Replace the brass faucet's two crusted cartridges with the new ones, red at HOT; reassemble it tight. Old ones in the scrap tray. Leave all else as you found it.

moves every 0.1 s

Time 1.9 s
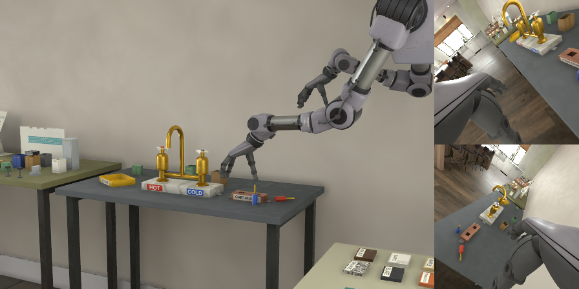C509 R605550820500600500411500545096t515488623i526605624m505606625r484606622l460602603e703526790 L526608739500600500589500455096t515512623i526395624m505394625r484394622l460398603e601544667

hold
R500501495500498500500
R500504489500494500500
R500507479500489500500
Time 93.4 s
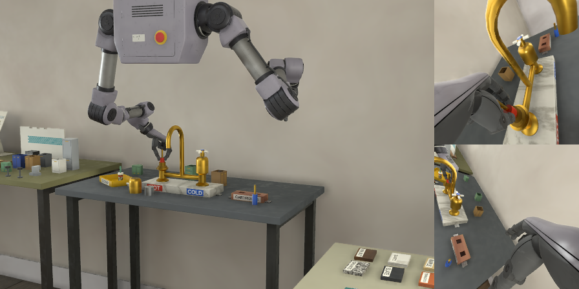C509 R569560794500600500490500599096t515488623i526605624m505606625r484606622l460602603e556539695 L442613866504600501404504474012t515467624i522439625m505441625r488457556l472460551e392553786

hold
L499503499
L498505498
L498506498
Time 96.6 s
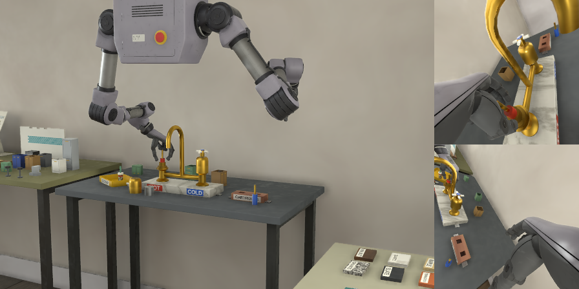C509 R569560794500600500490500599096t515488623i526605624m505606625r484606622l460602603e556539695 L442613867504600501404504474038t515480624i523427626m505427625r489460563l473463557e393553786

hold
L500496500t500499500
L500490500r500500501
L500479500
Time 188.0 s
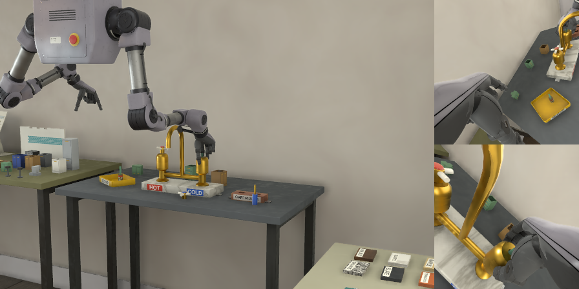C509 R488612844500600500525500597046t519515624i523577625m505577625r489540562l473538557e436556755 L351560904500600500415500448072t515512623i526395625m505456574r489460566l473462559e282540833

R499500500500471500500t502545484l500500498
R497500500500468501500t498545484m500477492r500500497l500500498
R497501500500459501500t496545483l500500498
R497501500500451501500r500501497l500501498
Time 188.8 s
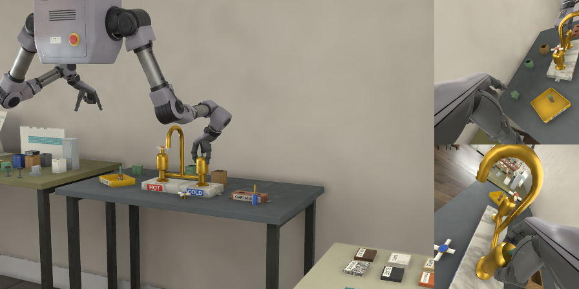C509 R487612843500600500426500567047t514514624i523575625m505576625r488541557l473539552e459551767 L351560903500600500415500448072t515512623i526395625m505456574r489460566l473462559e282540833

Rt505547483r500501499l500501499
hold
Rt504537490i499482496m500482495
R500500501t501513499i500494499m500494499
R500499501t500499500i500501500m500500501r500499501l500499501
Rm500501500
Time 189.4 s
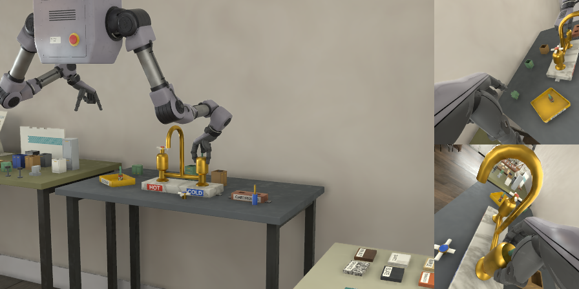C509 R487612844500600500426500567050t514511624i523577625m505577626r488542557l472539552e460551767 L351560904500600500415500448072t515512623i526395625m505456574r489460566l473462559e282540833

R501500501i500501500
Rt500501500i500501500m500501499
R500500501500502500500t500498500i500503500m500503500
R500500500500514500500t500495500i501507500m500506500r500499502l500499502
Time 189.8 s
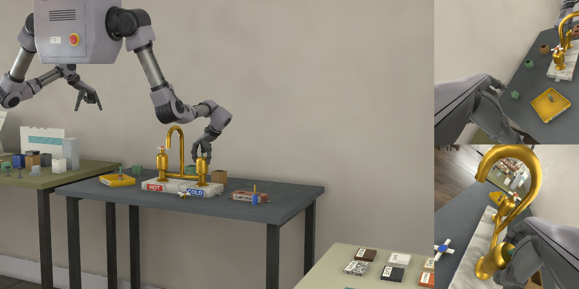C509 R487612844500600500426500568053t514510624i523578625m505579625r488541557l473539552e460551767 L351560904500600500415500448072t515512623i526395625m505456574r489460566l473462559e282540833

R500500500500528500500t501493499i501509500m500509500r500499505l500499504
R499500499500534500500t501493500i501510500m500510500r500499506l500499505
R496500501501532500500t501493500i501510500m500511500r500500506l500500505
R481501507501521499500t501496500m500507500r500500504l500500503
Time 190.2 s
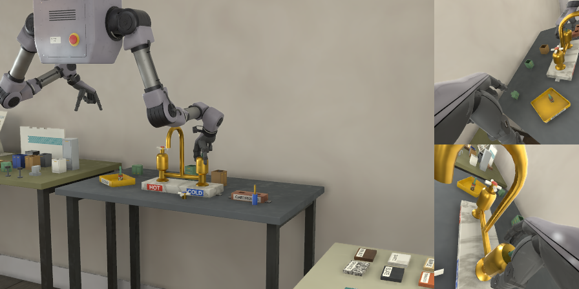C509 R487612844499600500462500593073t515502624i524590625m505590626r489540563l473538557e453553758 L351560904500600500415500448072t515512623i526395625m505456574r489460566l473462559e282540833

R471502512i500503500m500503500l500500502
R492501510r500500501
R522500506i500499500m500499500r500500501
R534499511
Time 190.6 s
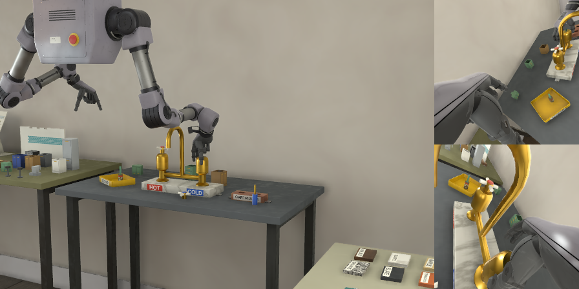C509 R484613847500600500469500595079t519499624i525593625m505593626r489540566l473538559e448554760 L351560903500600500415500448072t515512623i526395625m505456574r489460566l473462559e282540833

R527498523t496502501
R512498533t495504501
R495499536t497508501
R477500528t500510501
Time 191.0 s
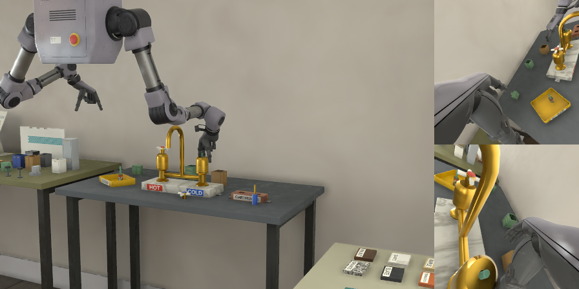C509 R490612860500600500469500595080t510498624i525593625m505593625r489540566l473538559e453552773 L351560904500600500415500448072t515512623i526395625m505456574r489460566l473462559e282540833

R465500515t504510501
R464502493t506506501
R472503475t506501501
R489503464t506497501
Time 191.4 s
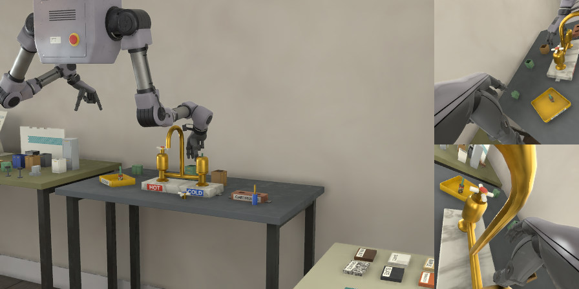C509 R477612857501600500469500595068t515510625i525593625m505593625r489540566l473538559e442555771 L351559904500600500415500448072t515512623i526395625m505456574r489460566l473462559e282540833

R507504464t504493500
R524503473t501491499
R533501488t497491499
R533500506t494493499
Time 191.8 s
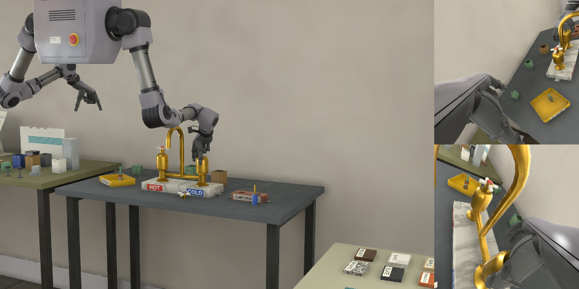C509 R486613847500600500469501595080t521498624i525593625m505593625r489540566l473538559e448554761 L351560903500600500415500448072t515512623i526395625m505456574r489460566l473462559e282540833

R527499522t493498499
R512498533t492503500
R496499536t494506501
R477500529t498507501
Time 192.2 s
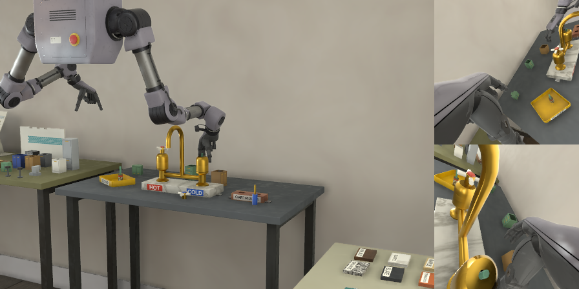C509 R490612860500600500469500595082t510496623i525593625m505593625r489540566l473538559e453552773 L351560904500600500415500448072t515512623i526395625m505456574r489460566l473462559e282540833

R464501515t502507501
R463502493t505507501
R472502474t507502501
R490504464t508498500
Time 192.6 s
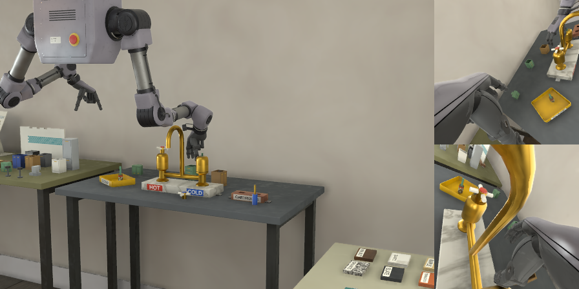C509 R477611857501600500469500595068t514509625i525593625m505593625r489540566l473538559e442555771 L351559904500600500415500448072t515512623i526395625m505456574r489460566l473462559e282540833

R508505463t506493500
R524504472t501490499
R533501487t497490499
R533499507t494493499
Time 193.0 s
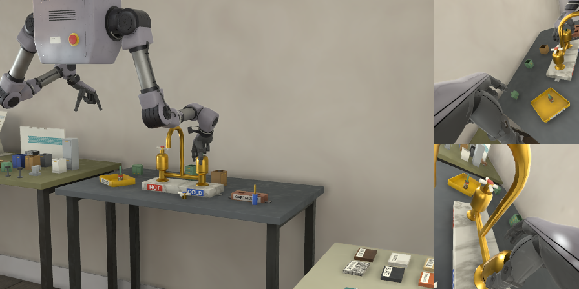C509 R484613847500600500469500595078t522499624i525593625m505593626r489540566l473538559e448554760 L351560903500600500415500448072t515512623i526395625m505456574r489460566l473462559e282540833

R527498522t493498499
R512499532t493503500
R496499537t495505500
R477500529500500501500t499506501
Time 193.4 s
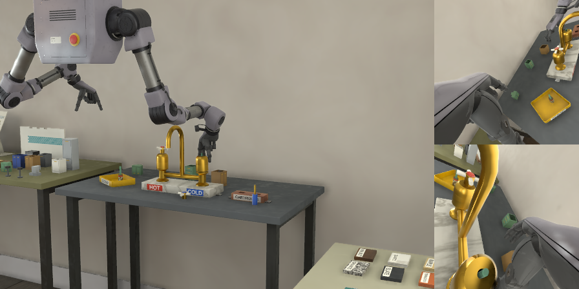C509 R490612861500600500469500595080t511498623i525593625m505593626r489540566l473538559e453552773 L351559904500600500415500448072t515512623i526395625m505456574r489460566l473462559e282540833

R465501514t502505501
R464502491t505503501
R471503474t507500501
R490504463t506496500
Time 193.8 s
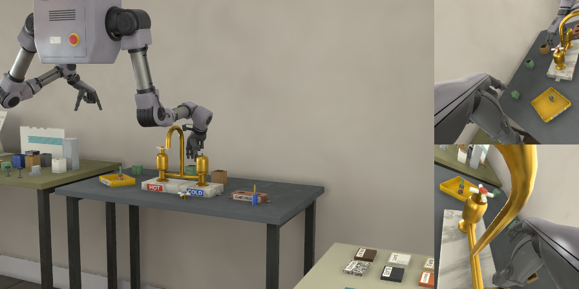C509 R476612857500600500469500595071t515506625i525593625m505593625r489540566l473538559e442555771 L351559904500600500415500448072t515512623i526395625m505456574r489460566l473462559e282540833

R508503463t503493500
R519499474501498500500t500494499
R520497483501496500500t497495499
R519497488500496500500
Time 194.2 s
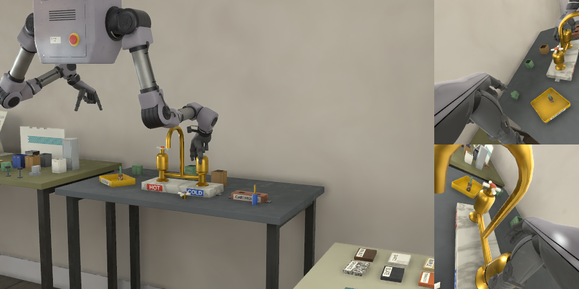C509 R484612846500600501466500594078t517499624i525593625m505593626r489540566l473538559e447554759 L351559904500600500415500448072t515512623i526395625m505456574r489460566l473462559e282540833

R517498489499497500500t497499500
R512499493t499501500
R505499497500499500500t499502500
R500500500
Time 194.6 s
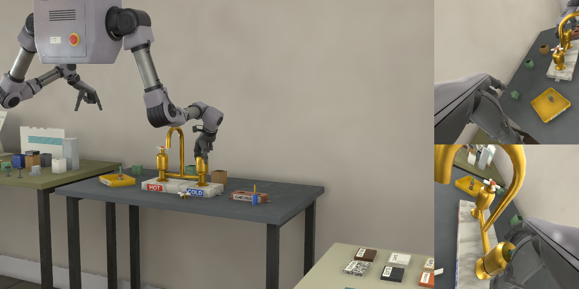C509 R488611844500600500464500593077t515500624i525593625m505593626r489540566l473538559e453553757 L351560904500600500415500448072t515512623i526395625m505456574r489460566l473462559e282540833

hold
Rt500503500i500498500m500498500
Rt500506500i500495500m500495500
Rt500506500i500495500
Rt500506500i500495500m500495500
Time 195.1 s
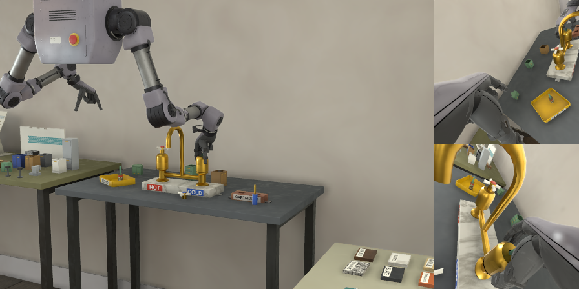C509 R488611844500600500464500593067t515506624i524588625m505588626r489540566l473538559e453553757 L351560904500600500415500448072t515512623i526395625m505456574r489460566l473462559e282540833

Rt500505500i500495500m500495500
Rt500505500i500495500m500495500
Rt500505500i500495500m500495500
Rt500504500i500495500m500495500
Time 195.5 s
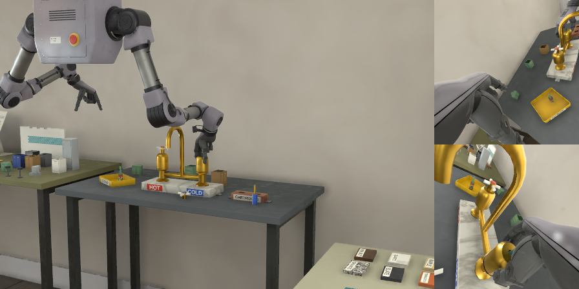C509 R488611844500600500464500593055t515512624i524582625m505582626r489540566l473538559e453553757 L351560904500600500415500448072t515512623i526395625m505456574r489460566l473462559e282540833

Rt500504500i500495500m500495500
Rt500499500i500495500m500495500
Rt500499500i500495500m500495500
Rt500505500i500498500m500498499
Rt501518498i500495499m500494498r500500498l500500498
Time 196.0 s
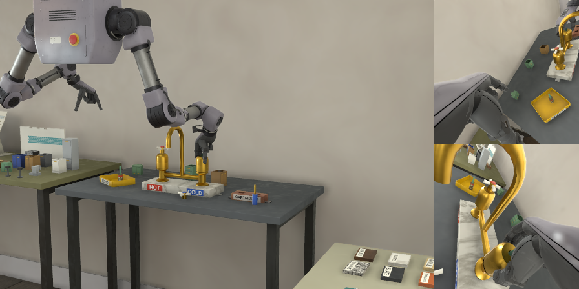C509 R487611844500600500464500593050t515512624i523577625m505578625r489540566l473538559e453553757 L351560904500600500415500448072t515512623i526395625m505456574r489460566l473462559e282540833

Rt502528495i499490498m500490497r500500497
R500499500t502530493i499487497m500487496l500500497
R500493500t502530493i499485497m500484496r500500497
R500485500r500500497l500500498
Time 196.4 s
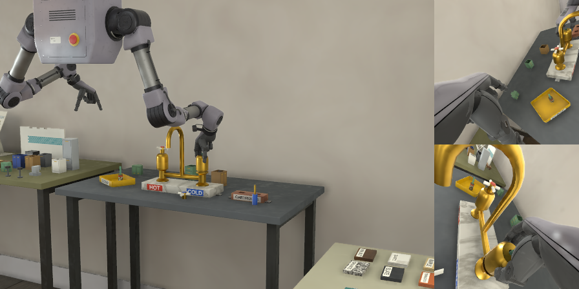C509 R487609844500600500464500593047t514515624i523577625m505578625r489540562l473538556e453553756 L351560904500600500415500448072t515512623i526395625m505456574r489460566l473462559e282540833

R500477501l500500498
R500472500r500500497l500500498
R500469500
R500471500r500501497l500501498
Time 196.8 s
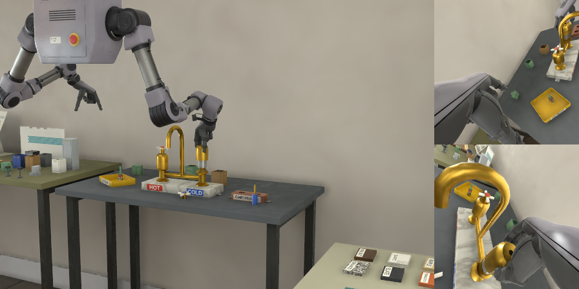C509 R487598844500600500464500593047t514515624i523577625m505578625r489540559l473538554e455552754 L351560904500600500415500448072t515512623i526395625m505456574r489460566l473462559e282540833

R500470500
R500473497
R501490484r500501498l500501498
R501510470
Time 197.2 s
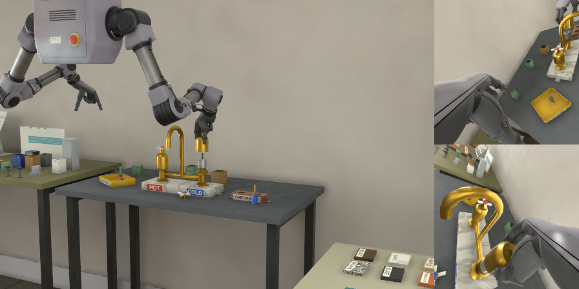C509 R488590841501600500464500593047t514515624i523577625m505578625r488541557l473539552e460550749 L351559904500600500415500448072t515512623i526395625m505456574r489460566l473462559e282540833

R501525461
R502532461
R502538459
R501536461
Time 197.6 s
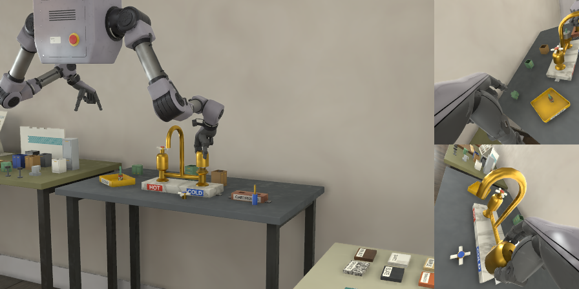C509 R488603824500600500464500593047t514515624i523576625m505577625r488542556l472539551e462544731 L351560903500600500415500448072t515512623i526395625m505456574r489460566l473462559e282540833

R501539465
R501543469
R501546477
R501545485
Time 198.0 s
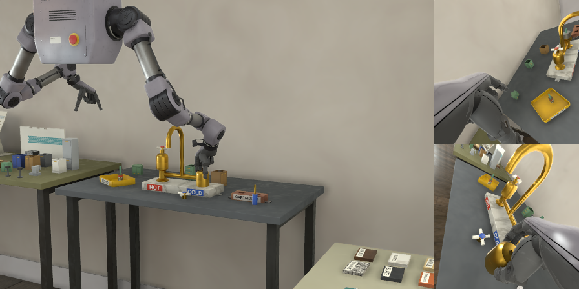C509 R489621810500600500464500593047t514515624i523576625m505577625r488542556l472539551e459543726 L351560903500600500415500448072t515512623i526395625m505456574r489460566l473462559e282540833

R500539493
R500530497t504530493i499486498r500501500l500501500
R500521499
R500513500
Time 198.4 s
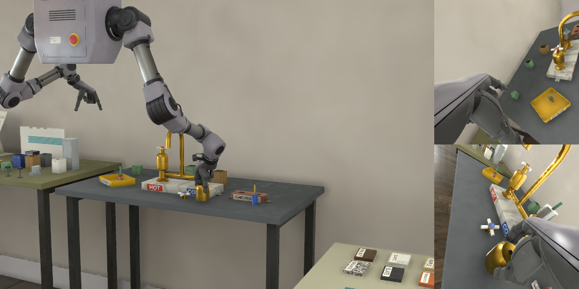C509 R489636808500600500464500593047t515515624i523576625m505577625r488543556l472540551e456547733 L351559904500600500415500448072t515512623i526395625m505456574r489460566l473462559e282540833

R500507500
hold
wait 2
R500501499t501515498i499492499m500492498
Rt500499500i500499500m500499500
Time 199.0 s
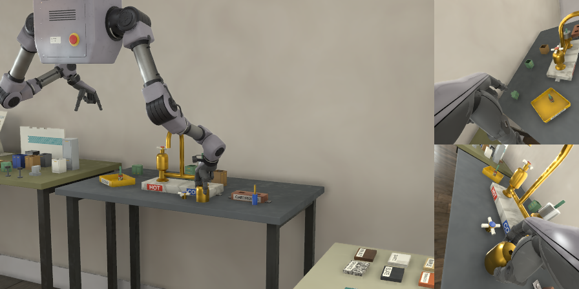C509 R489637809500600500464500593048t515515624i523577625m505578626r488543556l472540551e455548734 L351560904500600500415500448072t515512623i526395625m505456574r489460566l473462559e282540833

Ri500501500m500501500
hold
Rt500501500i500501500m500501500
Rt500499500i500501500m500501500
Rt500496500i500505500m500505500
Rt500492500i501508500m500508500r500498505l500499504
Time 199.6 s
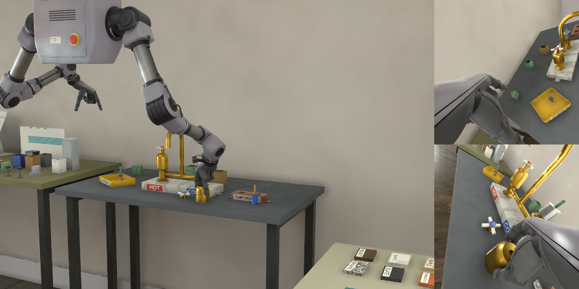C509 R489637808500600500464500593052t515512624i523579625m505580626r488543556l472540551e455548734 L351560904500600500415500448072t515512623i526395625m505456574r489460566l473462559e282540833

Rt500494500r500497506l501497505
Rt500497500m500503500r500497507l501498506
Rr500499505l500499504
Rt500501500r500500504l500500503
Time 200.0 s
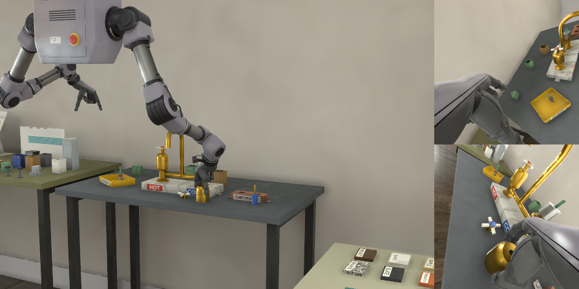C509 R489637808500600500464500593066t515506624i524586625m505587626r489539563l473538557e455548734 L351560904500600500415500448072t515512623i526395625m505456574r489460566l473462559e282540833

R500497500l500500502
R500490500
R501479500500501500500
R501468500500504500500
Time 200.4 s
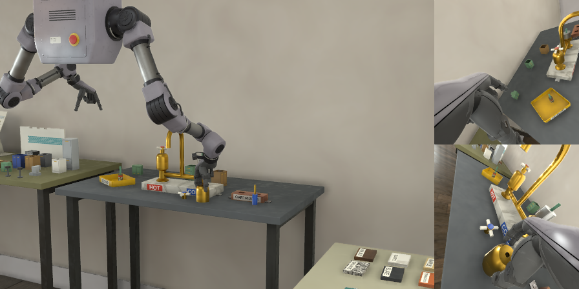C509 R489633808500600500465500594065t515507624i524586625m505587626r489540566l473538559e456546731 L351559904500600500415500448072t515512623i526395625m505456574r489460566l473462559e282540833

R504461502500508500500
R510458507500513501500
R518462514500516501500
R526469522500517500500
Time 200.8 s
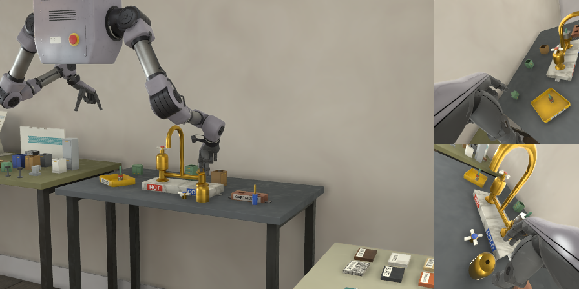C509 R493616811500600500481500598065t515507624i524586625m505587626r489540566l473538559e461540723 L351560903500600500415500448072t515512623i526395625m505456574r489460566l473462559e282540833

R523476530501517500500
R511482534500517500500
R495486536500517500500
R483487540500517499500
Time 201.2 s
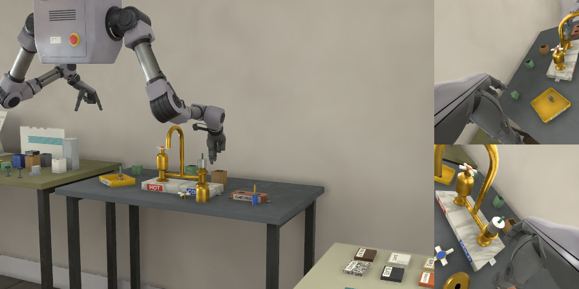C509 R499608823499600500504500600065t515507624i524586625m505587626r489540566l473538559e457546733 L351560903500600500415500448072t515512623i526395625m505456574r489460566l473462559e282540833

R477489540500516499500
R476491539500516500500
R480501531500514500500
R487517520500512500500
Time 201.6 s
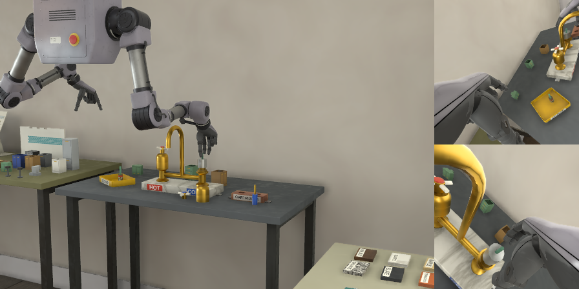C509 R490603840499600500528500596065t515507624i524587625m505587626r489540566l473538559e438556751 L351560904500600500415500448072t515512623i526395625m505456574r489460566l473462559e282540833

R494525508500508499500
R499522502
R500514500
R500506500500500500500
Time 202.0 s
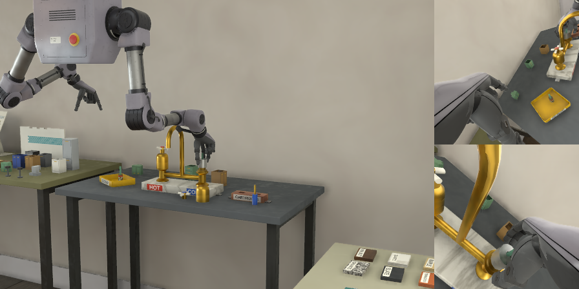C509 R487613844500600500537500593065t515507624i524587625m505587626r489540566l473538559e433556755 L351559904500600500415500448072t515512623i526395625m505456574r489460566l473462559e282540833

hold
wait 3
Rt500502500i500498500m500498500
Rt500505500i500495500m500495500
Rt500505500m500495500
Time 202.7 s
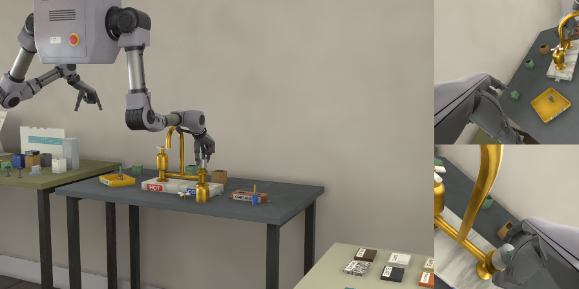C509 R487613844500600500537500593061t515509624i524584625m505585626r489540566l473538559e433556755 L351560904500600500415500448072t515512623i526395625m505456574r489460566l473462559e282540833

Rt500505500i500495500m500495500
Rt500504500i500495500m500494500
Rt500504500i500495500m500494499
Rt500504500i500495500m500494499
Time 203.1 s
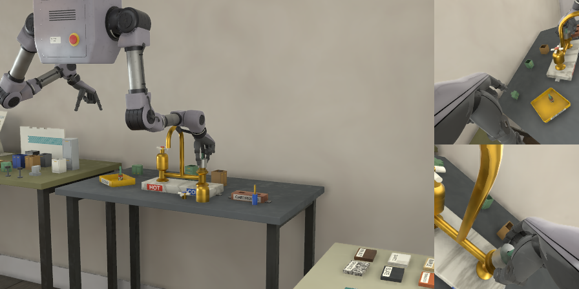C509 R487613844500600500537500593050t515514624i523579625m505579626r489540566l473538559e433556755 L351560904500600500415500448072t515512623i526395625m505456574r489460566l473462559e282540833

Rt500504500i500495500m500495500
Rt500504500i500495500m500495500
Rt500504500i500495500m500495500
Rt500504500i500495500m500499500
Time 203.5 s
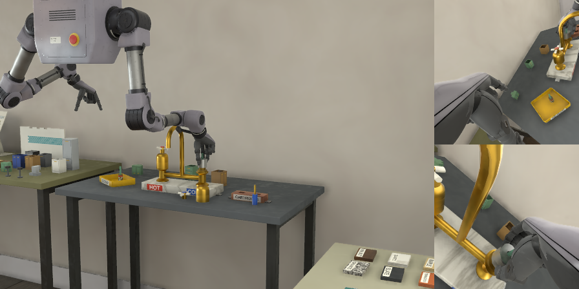C509 R487613844500600500537500593039t515518624i523572625m505572625r489540566l473538559e433556755 L351560904500600500415500448072t515512623i526395625m505456574r489460566l473462559e282540833

Rt500501500i500495500
Rt501516497i499493499m500492498r500500499l500500499
Rt503532490i499485495m500484494r500500497l500500497
R500500499500498500500t503533490i499484495m500484494
R500500499500487500500t503533490i499483495m500482494r500500497
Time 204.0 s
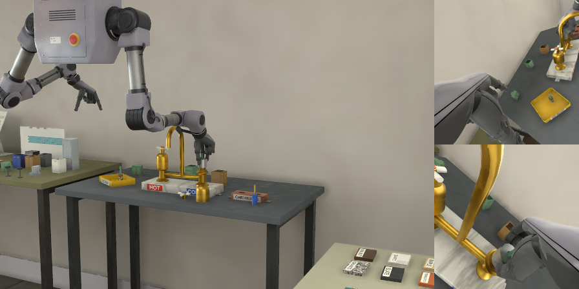C509 R487613844500600500534500594034t516522624i523570625m505571625r489540563l473538557e433556755 L351559904500600500415500448072t515512623i526395625m505456574r489460566l473462559e282540833

R500500500500476500500t503536487i498480495m500480493r500500497l500500498
R500500500500470500500t502540484i498478493m500478491l500500498
R499500500500468501500t500544481i498476492m500478490r500500497l500500498
R498500500500461501500r500501497l500501498
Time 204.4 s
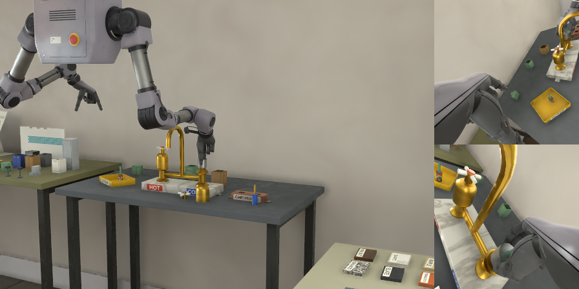C509 R488613844500600500490500600033t520522624i523570625m505570625r489540559l473538554e445555754 L351560904500600500415500448072t515512623i526395625m505456574r489460566l473462559e282540833

R498500500500453500500l500501498
R499501500500448500500t499544481r500501498l500501498
R500500501500451501500
R500500501500468501500
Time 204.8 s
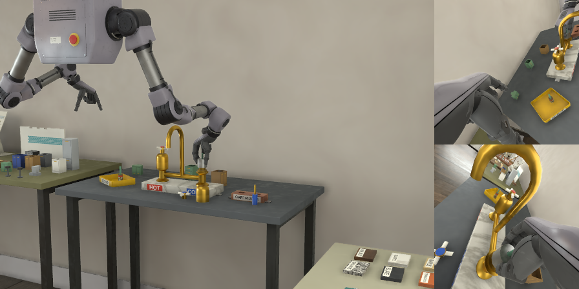C509 R487613843500600500433500574033t514521624i522569625m505570625r488541557l473539552e458551764 L351560903500600500415500448072t515512623i526395625m505456574r489460566l473462559e282540833

R500500502t504544480r500501499l500501499
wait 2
Rt503535488i499483495m500483493r500501500
R500499502t501513498i500494499m500494499r500500501
Rt500499500i500501500m500501500r500499500
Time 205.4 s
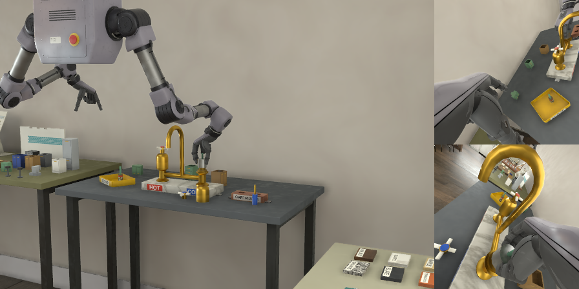C509 R487613843500600500425500566035t514520625i522570625m505570626r488542557l472540551e460550767 L351560903500600500415500448072t515512623i526395625m505456574r489460566l473462559e282540833

Rr500499500
Ri500501500
R501500501500502500500t500501500i500501500m500501500
R501500501500514500500t500499500i500503500m500503500
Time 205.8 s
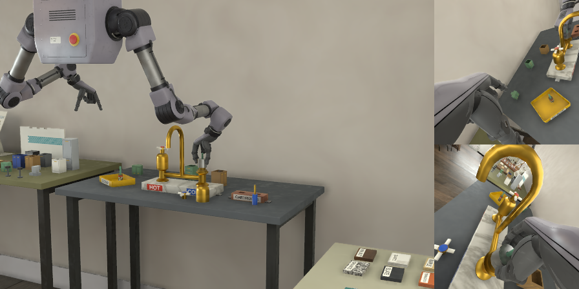C509 R488613844500600500428500569039t514518625i523572625m505572625r488542556l472540551e460551767 L351559904500600500415500448072t515512623i526395625m505456574r489460566l473462559e282540833

R500500501500528500500t500495499i501507500m500506500r500499503l500499503
R499501499500534500500t500493499i501509500m500509500r500499505l500498505
R496501501500533500500t501492500i501510500m500511500r500499505l501498505
R483501509500521500500t501493500i501510500m500511500r500499506l500499504
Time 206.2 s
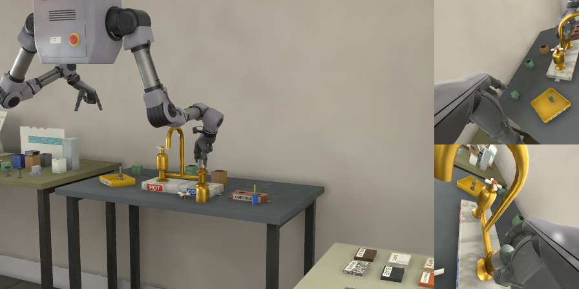C509 R486613844499600499466500594057t515510624i524582626m505583625r489540561l473538556e453553758 L351560903500600500415500448072t515512623i526395625m505456574r489460566l473462559e282540833

R474503517t500492501i501511500m500511500l500500503
R491502516501501499500t500492500i501510500m500510500r500500503
R516500510t500494500i501506500m500506500r500500502l500500502
R525499510t499496500i500502500m500502500
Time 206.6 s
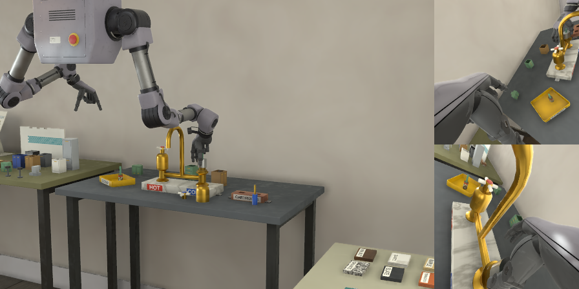C509 R485614849500600500469500595081t519497624i525593626m505594625r489540566l473538559e448554762 L351560903500600500415500448072t515512623i526395625m505456574r489460566l473462559e282540833

R521499517t495500500m500499500r500500501
R510498525t494505501
R499499529t495509501
R484500523t500511502
